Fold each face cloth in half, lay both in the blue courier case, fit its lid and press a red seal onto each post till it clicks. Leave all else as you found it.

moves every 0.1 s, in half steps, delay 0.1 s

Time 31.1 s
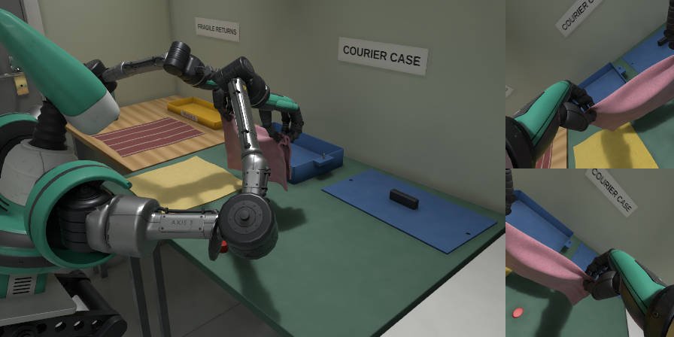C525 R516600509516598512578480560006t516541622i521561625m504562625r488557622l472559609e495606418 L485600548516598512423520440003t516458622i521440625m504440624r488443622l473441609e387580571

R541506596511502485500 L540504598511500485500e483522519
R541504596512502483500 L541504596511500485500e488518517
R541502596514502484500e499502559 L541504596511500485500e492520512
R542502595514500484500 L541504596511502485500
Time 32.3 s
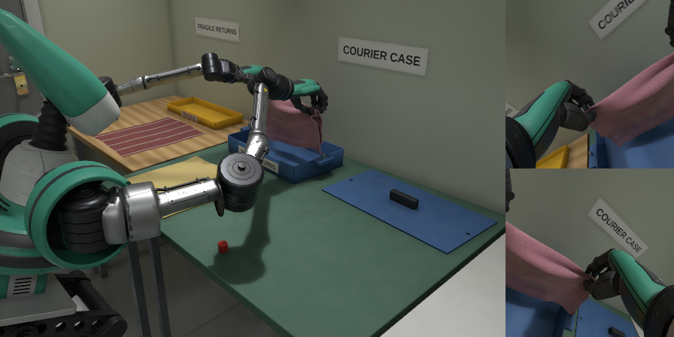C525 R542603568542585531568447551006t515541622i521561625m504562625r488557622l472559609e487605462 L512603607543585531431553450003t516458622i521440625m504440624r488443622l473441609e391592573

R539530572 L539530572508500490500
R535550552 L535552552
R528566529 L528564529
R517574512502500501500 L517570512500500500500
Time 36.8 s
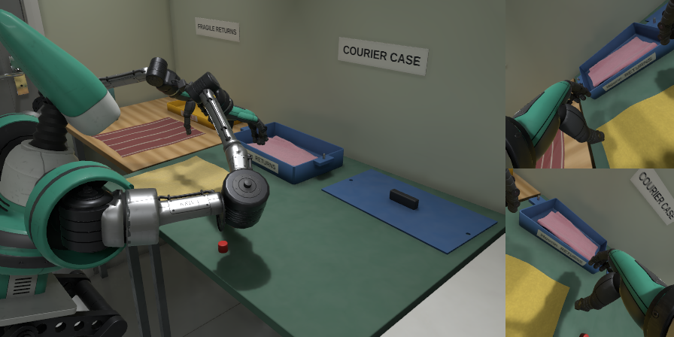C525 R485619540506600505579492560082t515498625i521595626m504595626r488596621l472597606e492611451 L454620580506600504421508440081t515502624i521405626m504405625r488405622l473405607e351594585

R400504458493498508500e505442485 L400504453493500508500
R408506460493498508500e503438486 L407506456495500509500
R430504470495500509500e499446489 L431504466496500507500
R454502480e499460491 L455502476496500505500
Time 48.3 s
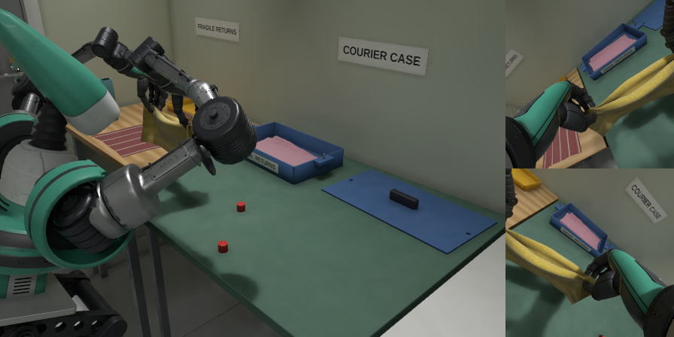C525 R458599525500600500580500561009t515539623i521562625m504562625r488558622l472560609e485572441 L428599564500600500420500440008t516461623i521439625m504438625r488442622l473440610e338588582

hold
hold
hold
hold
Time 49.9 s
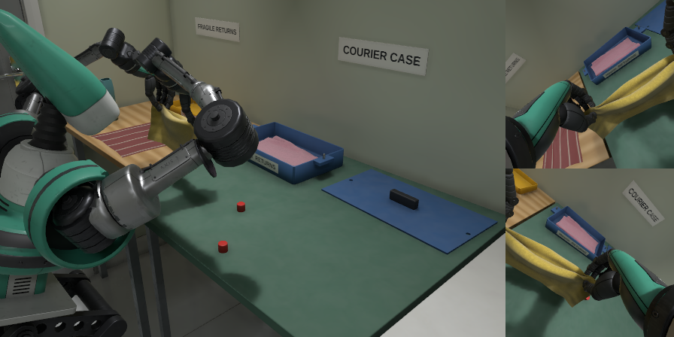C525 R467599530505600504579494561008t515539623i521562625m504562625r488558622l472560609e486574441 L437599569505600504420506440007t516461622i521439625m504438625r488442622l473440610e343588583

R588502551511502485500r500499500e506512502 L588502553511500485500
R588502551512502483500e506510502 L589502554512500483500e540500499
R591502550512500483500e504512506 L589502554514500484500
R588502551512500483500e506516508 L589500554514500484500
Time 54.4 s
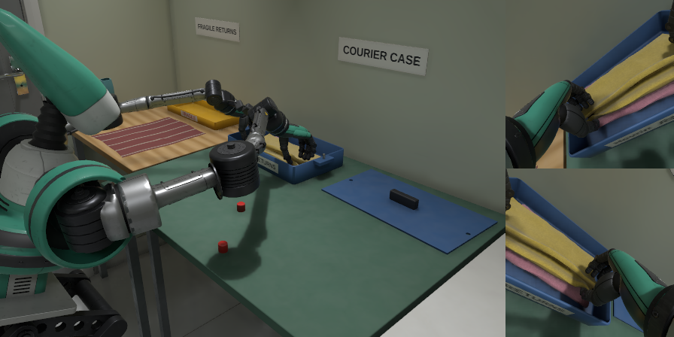C525 R529636563513599509580484558032t515523624i521570625m504570625r488571622l472573609e488598460 L499636604513599509420516442032t515477624i521430626m504430626r488429622l473427610e388602576

R465424471e507460467 L465426471
R453430457e512460453 L447430459
R454440444499500502500e514468446 L433438450
R478456435t500495500i500505500m500505500r500505500l500505500e516482440 L426448451497500501500t500501500i500499500m500499500r500499500
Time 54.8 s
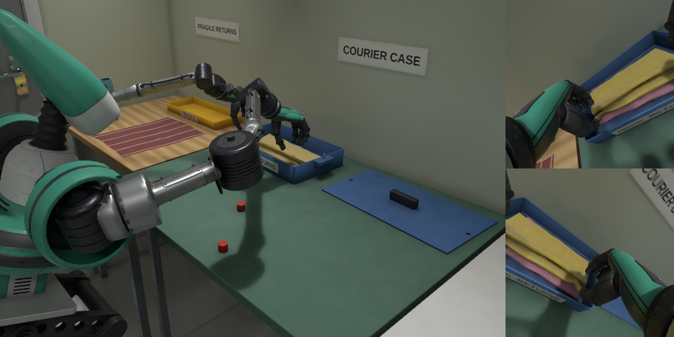C525 R521622556513599510580484558032t515523624i521570625m504570625r488571622l472573609e490590451 L490622597513599510420516442032t515477624i521430626m504430626r488429622l473427610e379596580

R514476429497500503500e517496438 L421462458497498503500
R549492424496500505500e516502436 L421472467496498505500
R571502421496500507500e514506441 L419480470496498507500
R582508420496500507500 L419484472494498506500
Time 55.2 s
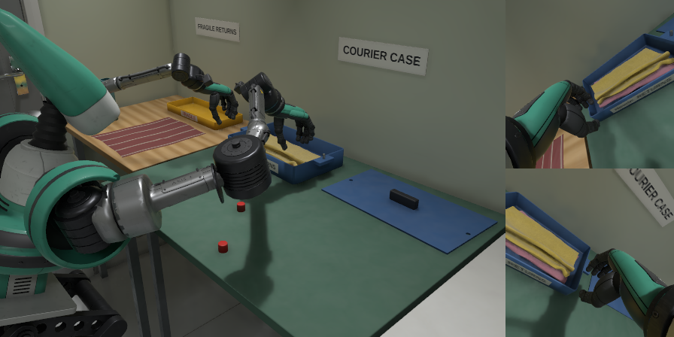C525 R528620541510599508580487559041t515519624i521575625m504575625r488575622l472578609e493590438 L474616589511599508421514441033t515477624i521429626m504429626r488428622l473427610e366594583

R586506422496500505500 L418482474494498506500
R586508422496500505500 L418484474494498506500
R586508422496502505500 L418484474496498507500
R586508422496502505500e503506467 L418484474496498507500e442496497
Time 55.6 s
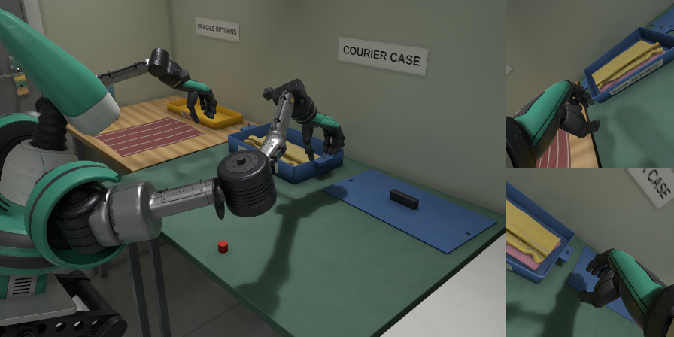C525 R543621527507600506580491559041t515519624i521575625m504575625r488575622l472578609e494593431 L459613585508600506421510439033t515477624i521429626m504429626r488428622l473427610e357594585

R586508422496500505500e500504475 L418484474496498507500e443492500
R587506420496500505500e500504481 L418484474494498506500e442496495
R586510422496500505500 L418484474494498506500e443500493
R583510423496500505500 L419484477496498507500
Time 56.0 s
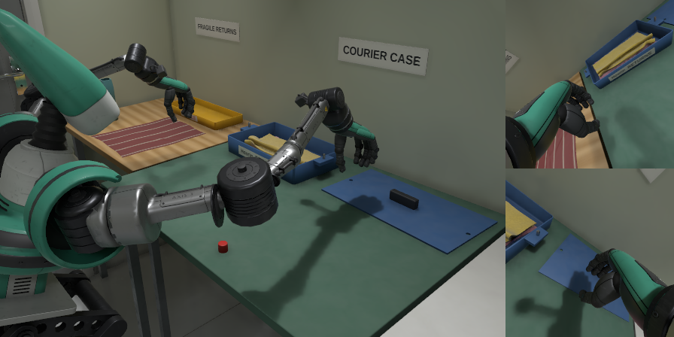C525 R563623509502600502581497559041t515519624i521575625m504575625r488575622l472578609e494595426 L441610579504600503422505438033t515477624i521429626m504429626r488428622l473427610e342593584

R580506426497500503500 L424484476496498507500
R568506437497500503500 L435488480496498505500
R549506455 L452490486497498503500
R527502476 L473494493497498503500
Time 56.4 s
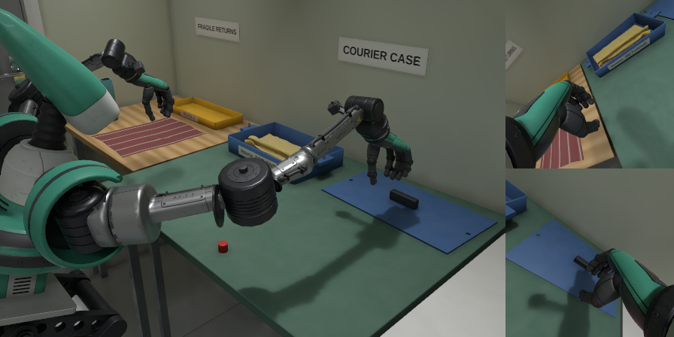C525 R577624496499600501581500559041t515519624i521575625m504575625r488575622l472578609e495596429 L427607575501600501423502436033t515477624i521429626m504429626r488428622l473427610e333594583

L489498496
hold
hold
hold
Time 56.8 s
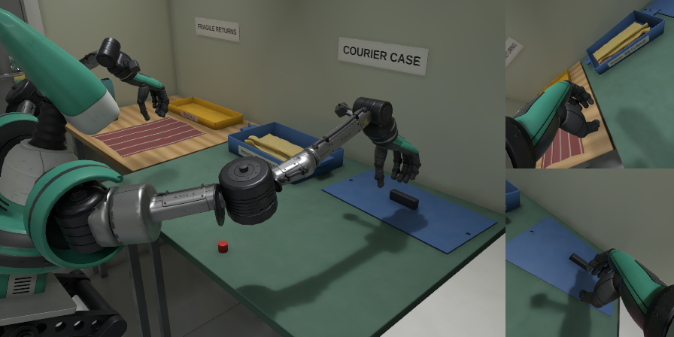C525 R578624495500600501581500559041t515519624i521575625m504575625r488575622l472578609e495596429 L426607575500600500423500436033t515477624i521429626m504429626r488428622l473427610e332594582

B502501500
B508501500
B516502500
B523502500
B528503500
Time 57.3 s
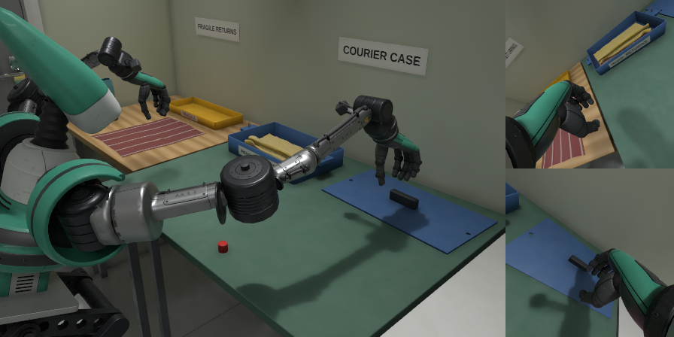C525 R581624498500600501581499559041t515519624i521575625m504575625r488575622l472578609e498596433 L429607577500600500423500436033t515477624i521429626m504429626r488428622l473427610e336594587

B531503500
B531503500
B528503500
B523502500
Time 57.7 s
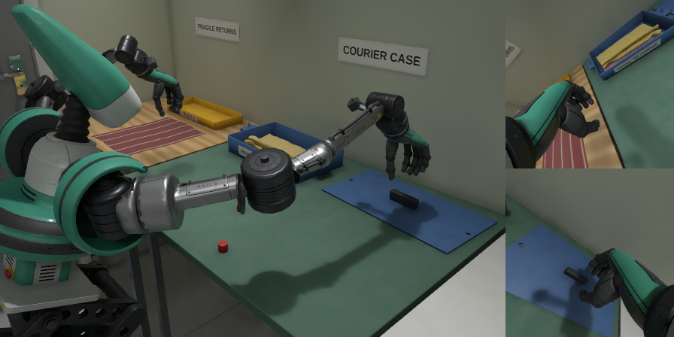C525 R589624506500600500581500559041t515519624i521575625m504575625r488575622l472578609e505596440 L437607586500600500423500436033t515477624i521429626m504429626r488428622l473427610e343594593

B516501500
hold
hold
hold
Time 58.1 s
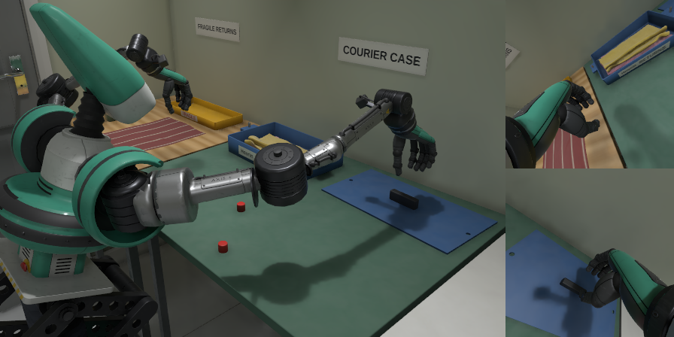C525 R594625511500600500581500559041t515519624i521575625m504575625r488575622l472578609e510596445 L442607591500600500423500436033t515477624i521429626m504429626r488428622l473427610e348594598

hold
hold
hold
hold
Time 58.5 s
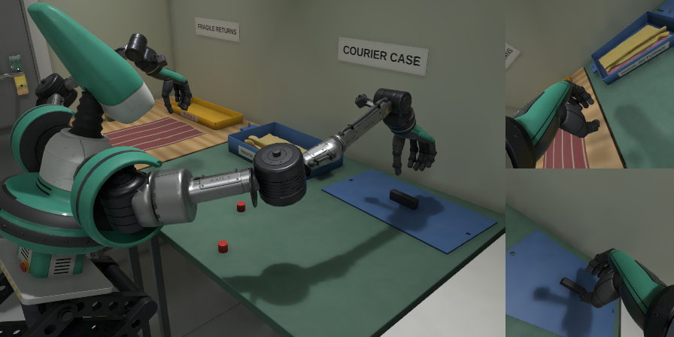C525 R593625511500600500581500559041t515519624i521575625m504575625r488575622l472578609e510596445 L441607590500600500423500436033t515477624i521429626m504429626r488428622l473427610e348594598

hold
R501516498
R503536499
R505564498500502500500
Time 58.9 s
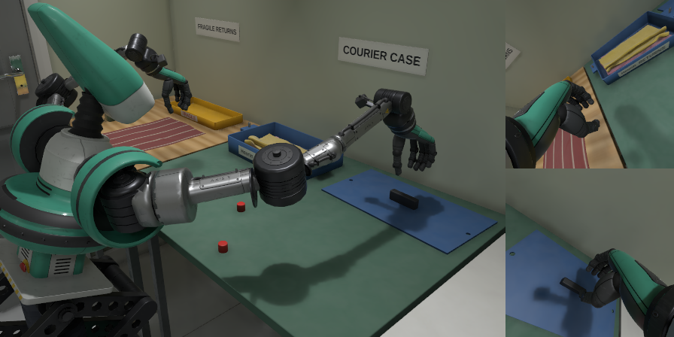C525 R593626510500600500581500559041t515519624i521575625m504575625r488575622l472578609e510597444 L441607590500600500423500436033t515477624i521429626m504429626r488428622l473427610e347594598

R506580496
R504582495500502500500
R503566497
R500544500
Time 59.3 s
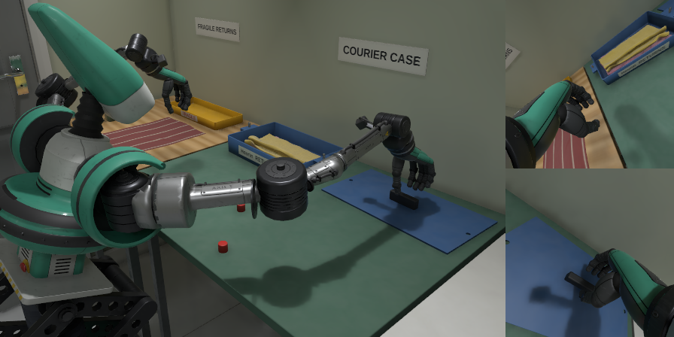C525 R594642510500600500582500558041t515519624i521575625m504575625r488576622l472578609e511604441 L441607590500600500423500436033t515477624i521429626m504429626r488428622l473427610e348594598

R498526499
R498510499
R500502500
hold
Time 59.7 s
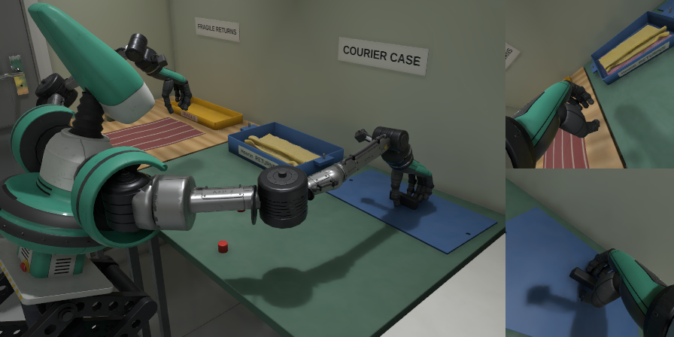C525 R594646510500600500582500558041t515519624i521575625m504575625r488576622l472578609e511605440 L441607590500600500423500436033t515477624i521429626m504429626r488428622l473427610e348594598

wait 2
Rt500506500i500495500m500495500r500495500l500496500
hold
Ri500495500m500495500r500495500l500496500
Rt500504500i500495500m500495500r500495500l500495500
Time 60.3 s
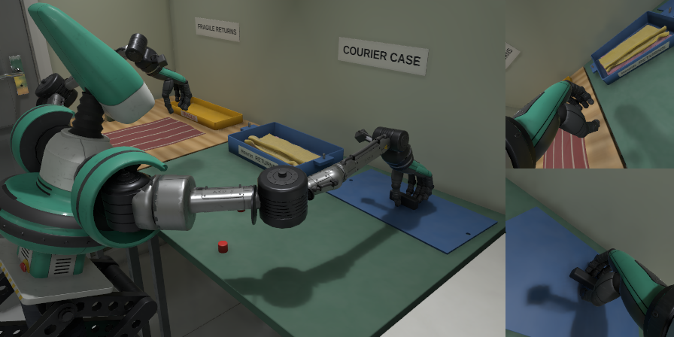C525 R594646510500600500582500558031t515524624i521570625m504570625r488571622l472574609e511605441 L441607590500600500423500436033t515477624i521429626m504429626r488428622l473427610e348594598

Rt500504500i500495500m500495500r500495500l500495500
Ri500495500m500495500r500495500l501495500
Rt500504500i500495500m500495500r500495500l501494500
Rt500504500i500495500m500495500r500495500l500495500
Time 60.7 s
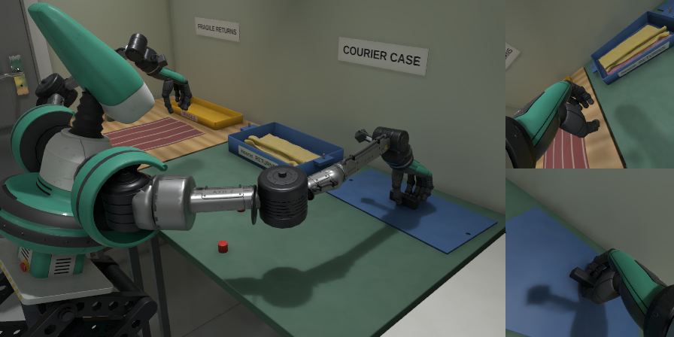C525 R594646510500600500582500558022t515528624i521564625m504564625r488565622l473568609e511605441 L441607590500600500423500436033t515477624i521429626m504429626r488428622l473427610e348594598

Rt500504500i500495500m500495500r500495500l500495500
Rt500504500i500495500m500494500r500495500l500495500
Rt501500500i500498500m500499500r500494500l500494500
Rt501505499i500497499m500498499r500498499l500494500
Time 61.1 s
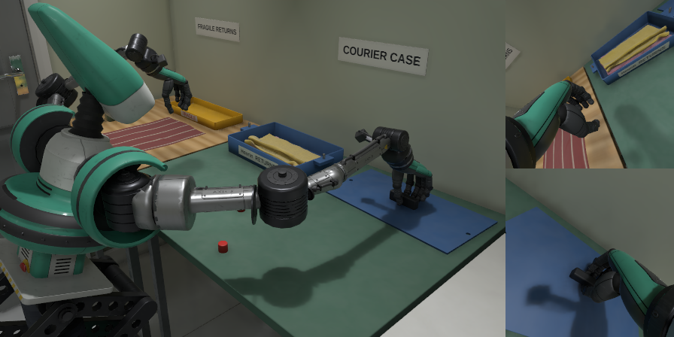C525 R595646510500600501582500558016t515530625i521560626m504560626r487560622l472561610e511605441 L441607590500600500423500436033t515477624i521429626m504429626r488428622l473427610e347594598

Rt501511497i500495498m501497498r500497499
Rt501515496i499494498r500497499
Rt501514496r500497499
Rt501514496i499493498m500495498l501498499
Rr501496499
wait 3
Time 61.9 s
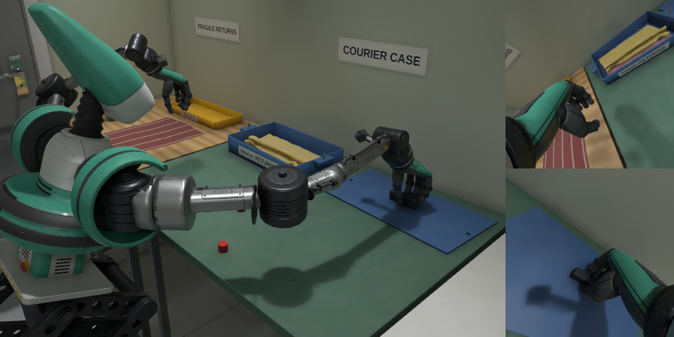C525 R594646510500600500581500558014t515531624i521560625m504560626r488560622l472558609e511605441 L441607590500600500423500436033t515477624i521429626m504429626r488428622l473427610e347594598

hold
R496500499
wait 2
R499496497
R499490497
R501472498
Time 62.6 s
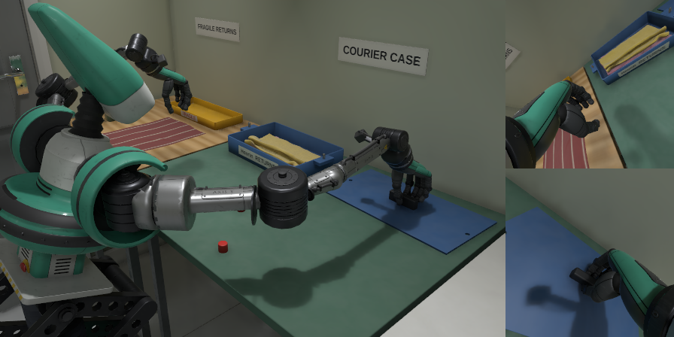C525 R594646510500600500581500558014t515531624i520560625m504560626r488560622l472558609e511605440 L441607590500600500423500436033t515477624i521429626m504429626r488428622l473427610e348594598

R500446500
R499420502e499462515
R497404503
R487404513t498514496i500491497m500497499
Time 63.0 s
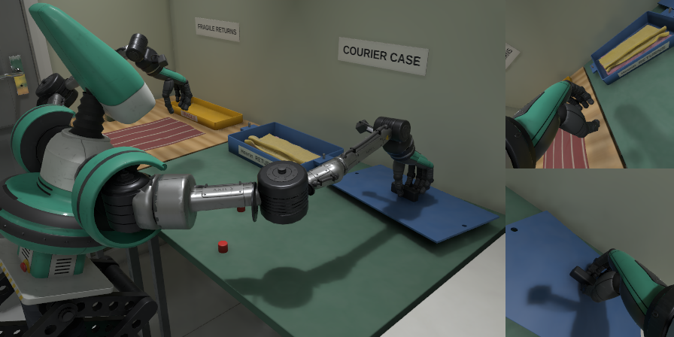C525 R594638510500600500582500558013t516531624i520560626m504559625r488557622l473557609e511602441 L441607590500600500423500436033t515477624i521429626m504429626r488428622l473427610e348594598

R469420534
R450444555
R435464573498498499500
R427480583e496486518
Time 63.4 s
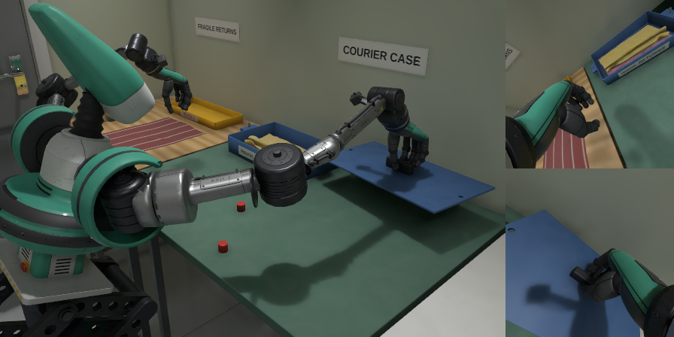C525 R587622517500600500582500558013t516531625i521560626m504559626r488558622l473557609e510595445 L441607590500600500423500436033t515477624i521429626m504429626r488428622l473427610e348594598

R424492586500498500500e497488522
R422496587e495488526
R422496585
R424496586500498500500
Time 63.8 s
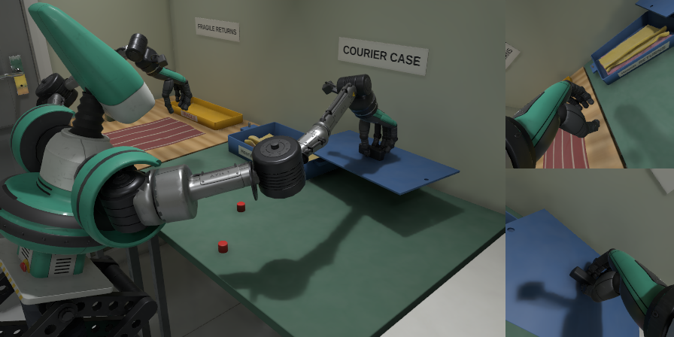C525 R572621535500600500581500559013t516531625i521560626m504559626r488558622l473557609e509593451 L441607590500600500423500436033t515477624i521429626m504429626r488428622l473427610e348594598

R424498586
R424498586500498500500
R422498587e484488558
R422496585500498500500e480488559
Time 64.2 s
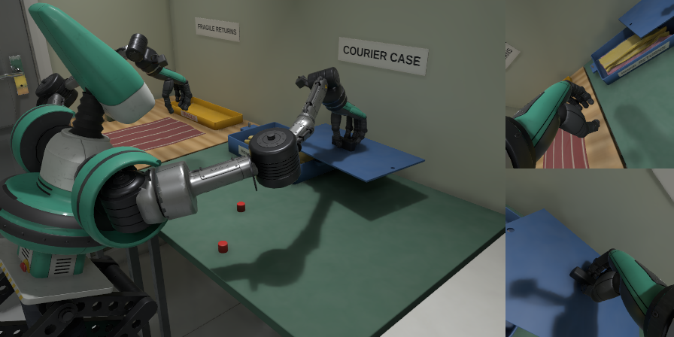C525 R557621552500600500580500560013t516531625i521560626m504559626r488558622l473557609e507592461 L441607590500600500423500436033t515477624i521429626m504429626r488428622l473427610e348594598

R425496582t498514495i500492497e477490562
R429498579502498501500e476494564
R431500578502498501500e472496564
R432500576e467496565
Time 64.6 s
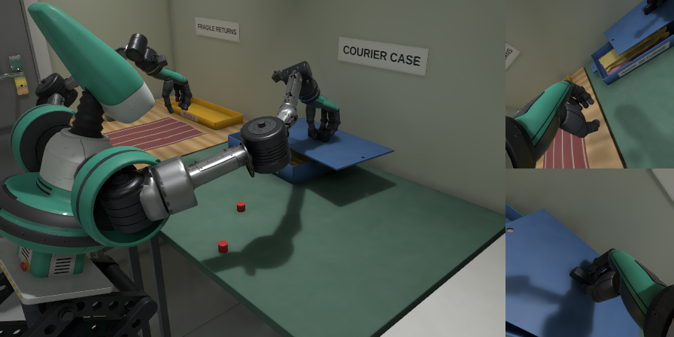C525 R542621569500600500579500561013t516531624i521560625m504559626r488558622l473557609e502590474 L441607590500600500423500436033t515477624i521429626m504429626r488428622l473427610e348594598

R432498576500498500500e460494569
R433500572e456496567
R436500569e452500566
R449498557e456500555
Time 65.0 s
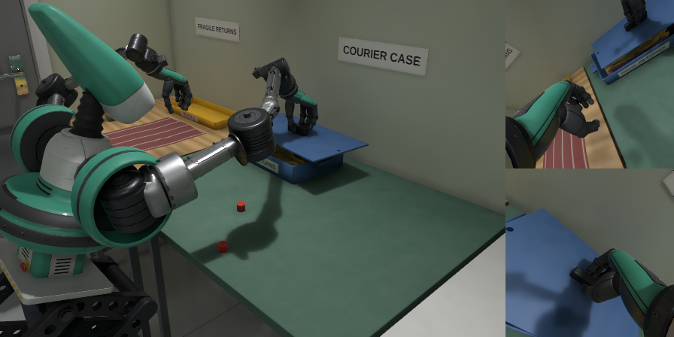C525 R531622583500600500579500562013t515531624i521560625m504559626r488558622l472557609e496590484 L441607590500600500423500436033t515477624i521429626m504429626r488428622l473427610e348594598

R463498540e464498536
R478498520
R491496508500498500500
Rt497514496
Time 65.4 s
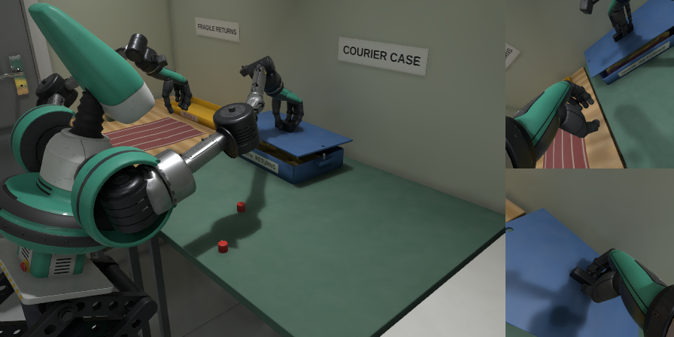C525 R523623592500600500579500561013t515531624i521560625m504559626r488558622l472557609e488590493 L441607590500600500423500436033t515477624i521429626m504429626r488428622l473427610e348594598

R500496500
hold
hold
hold
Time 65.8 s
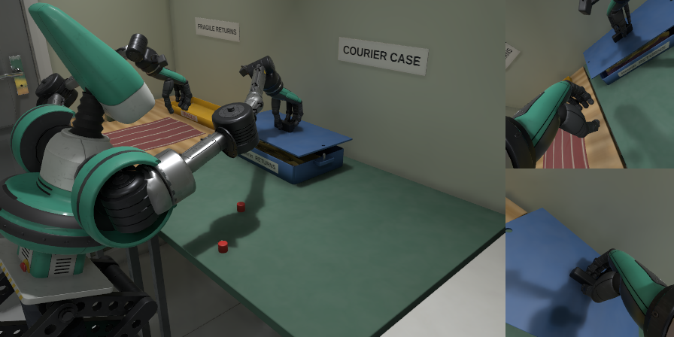C525 R523623592500600500578500562014t515531624i521560625m504559626r488558622l472557609e488590494 L441607590500600500423500436033t515477624i521429626m504429626r488428622l473427610e348594598

hold
hold
R501494496
hold
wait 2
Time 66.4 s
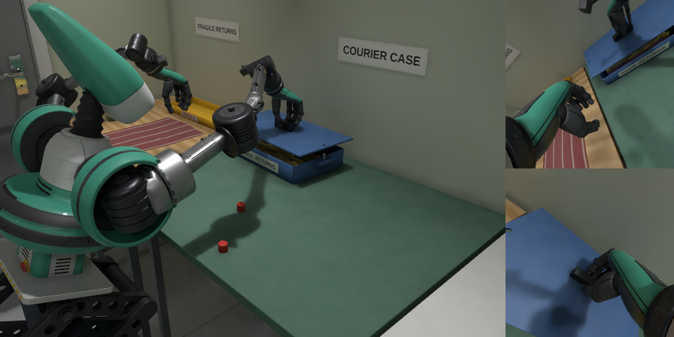C525 R523622592500600500578500562013t515531624i521560625m504559626r488558622l472557609e488590493 L441607590500600500423500436033t515477624i521429626m504429626r488428622l473427610e347594598

R496500499
R496504499
R497510497503498499500
R497512497503496499500
R497512497502496501500
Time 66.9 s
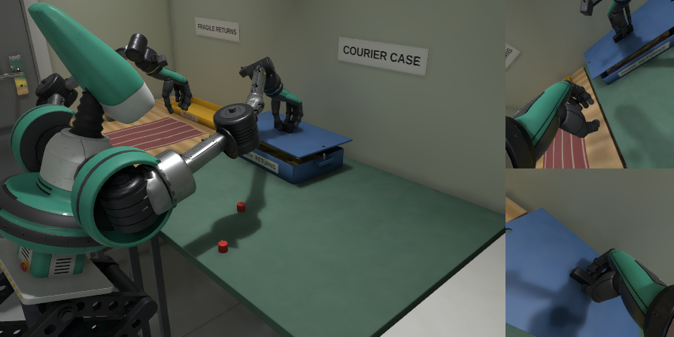C525 R522624592500600500578500562013t515531624i521560625m504559626r488558622l472557609e489590492 L441607590500600500423500436033t515477624i521429626m504429626r488428622l473427610e347594598

R496506499
R498500499
hold
hold
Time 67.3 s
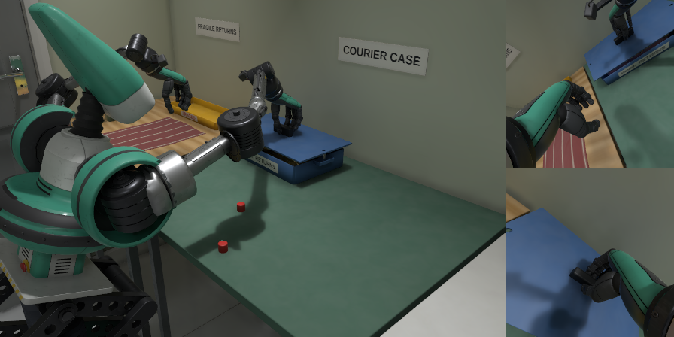C525 R522626591500600501577500564014t515531624i521560625m504559626r488558622l472557609e491591491 L441607590500600500423500436033t515477624i521429626m504429626r488428622l473427610e347594598

hold
hold
R498496499500498500500
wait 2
R501500498
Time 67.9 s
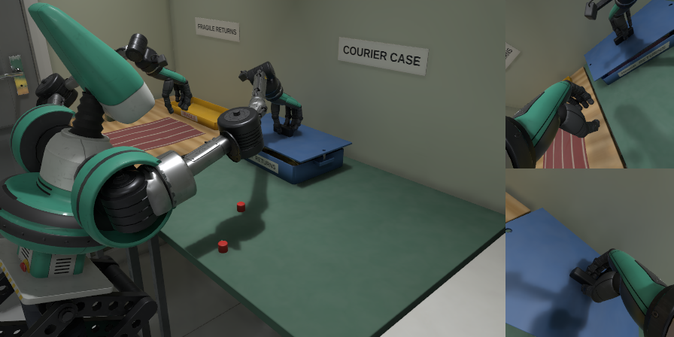C525 R522626591500600501576500564014t515531624i521560625m504559626r488558622l472557609e491591491 L441607590500600500423500436033t515477624i521429626m504429626r488428622l473427610e348594598

R501504498
R501510498
R498514499
R498516499
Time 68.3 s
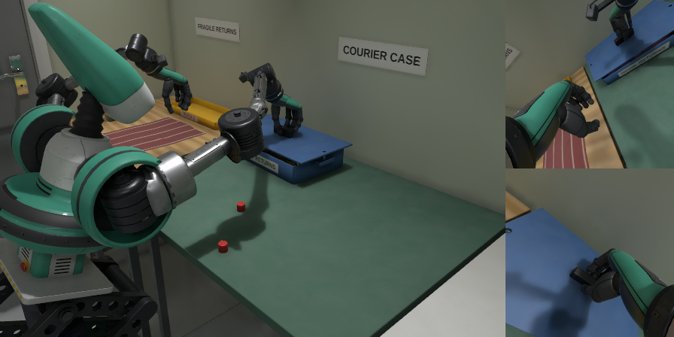C525 R522628591500600501576500564014t515531624i521560625m504559626r488558622l472557609e492593491 L441607590500600500423500436033t515477624i521429626m504429626r488428622l473427610e348594598

R499516497i500493498m500497499r500497498l502500500
R501510498
R501506498
R498500499
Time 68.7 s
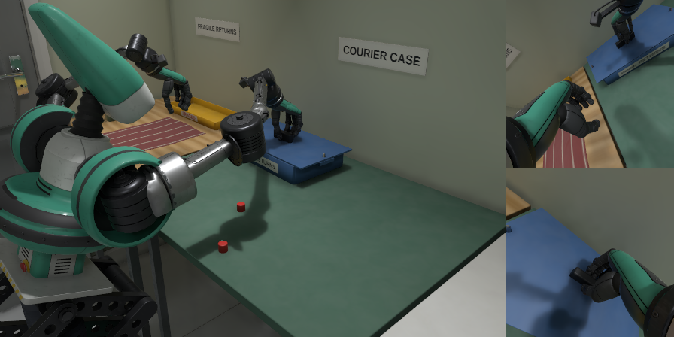C525 R522631591500600501577500564014t515531624i521560625m504559626r487558621l474557609e492594490 L441607590500600500423500436033t515477624i521429626m504429626r488428622l473427610e348594598

Rr500498499l499500500
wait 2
R498502499t499507498i500497499m500499500r500499500
Rt500499500i500499500m500499500r500499500l501500500
Ri500501500m500501500r500501500l500501500
Rt500498500i500501500m500502500r500502500l500502500
Rt500498500i500502500m500503500r500503500l500503500
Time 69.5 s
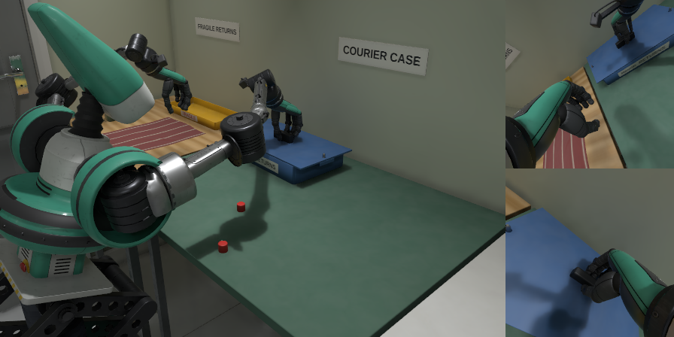C525 R522632591500600501576500564016t515529625i521561626m504560626r487559622l473558609e492594490 L441607590500600500423500436033t515477624i521429626m504429626r488428622l473427610e347594598

Rt500497500i500503500m500503500r500503500l501503500
Rt500493500i500509500m500510500r500510500l500511500
Ri500509500m500511500r500510500l500512500
Rm500507500
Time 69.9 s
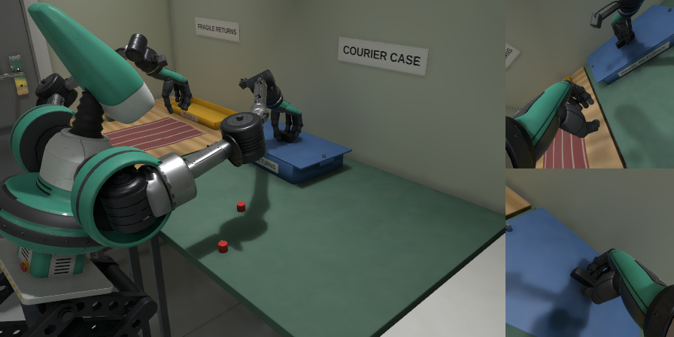C525 R522632591500600501576500564027t515525625i522567626m504567626r487566622l473566609e492594490 L441607590500600500423500436033t515477624i521429626m504429626r488428622l473427610e347594598

Rl499505500
hold
hold
hold
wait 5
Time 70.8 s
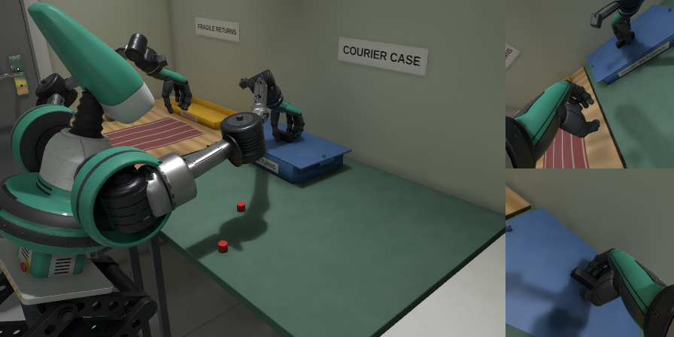C525 R522632591500600501576500564035t515522625i522572626m504572626r487571622l472573609e492594490 L441607590500600500423500436033t515477624i521429626m504429626r488428622l473427610e348594598

R500492500
R500480500
R498462495502498501500 L501500496
R496444488502496501500 L503500492500502500500
R491444470500488500500t500496500i499504500m500504500r501505500l500505500 L511502480500508500500t500505500i500495500m500495500r500495500l500494500
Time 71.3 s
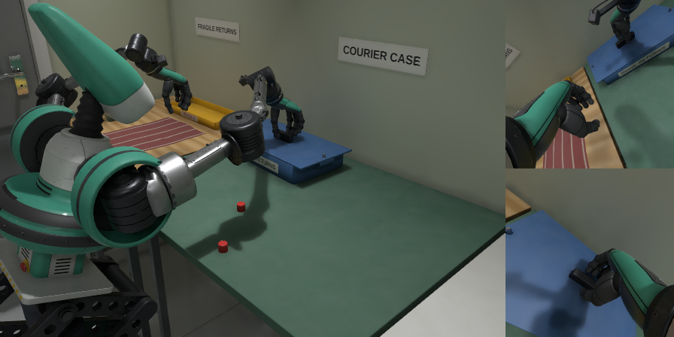C525 R522627591499600502576500565035t515522625i522572626m504572626r487571622l472573609e492592489 L441607590500600500423500436033t515477624i521429626m504429626r488428622l473427610e348594598

R481464445500478500500i499505500m500505500e544480433 L521504463500514500500
R476482422500468500500 L531506447500518500500
R472494408500464500500r500502500l500502500 L533508440500522500500
R469496405500460500500t501499500 L536508436500522500500
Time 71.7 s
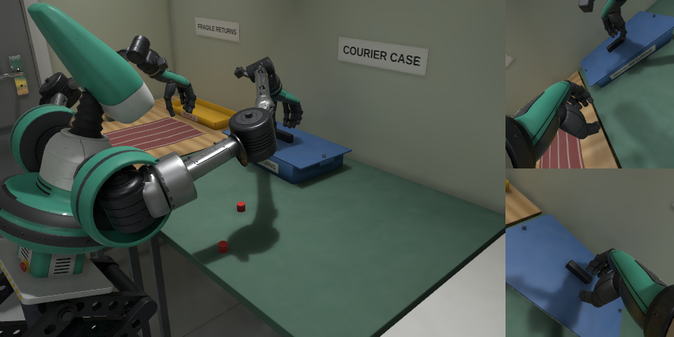C525 R518620579500600502564499577043t514518625i521576626m503576626r488576622l472578609e502590473 L446608582500600500417500444043t515482624i521424626m504424626r487423622l472421610e353593599

R467498404497460501500 L536508438500522500500
R467498404497460501500e529512398 L536508438500522500500
R467498404497460501500 L534508438500524500500e539488503
R467498404499460502500 L534508438500524500500e540488501
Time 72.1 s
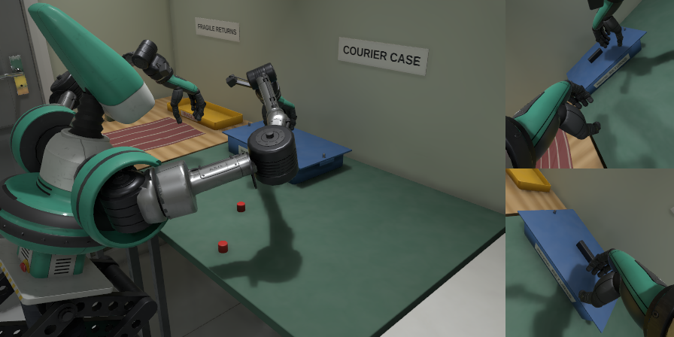C525 R511620560500600501541499591044t515518625i521577626m503577626r488577622l472579609e509593452 L453610570500600500409500458043t515482624i521424626m504424626r487423622l472421610e362591600

R465498404499460502500 L536506438501522498500e545488498
R467500404497460501500 L536510438499522497500
R467500404497460501500 L536508438498522499500
R467500404497460501500 L534508438500522500500
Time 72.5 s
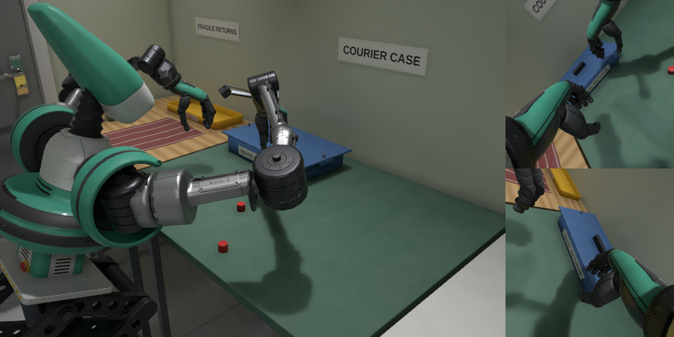C525 R505620541500600501515499599044t515518625i521577626m503577626r488577622l472579609e509597433 L460612557500600500404500473043t515482624i521424626m504424626r487423622l472421610e372590599

R467500404499460502500 L536508438500522500500
R467500404497460501500 L536508438500524500500
R467498404497460501500 L536508438500524500500e550494490
R467498404498460499500 L534508438499522497500e549492485
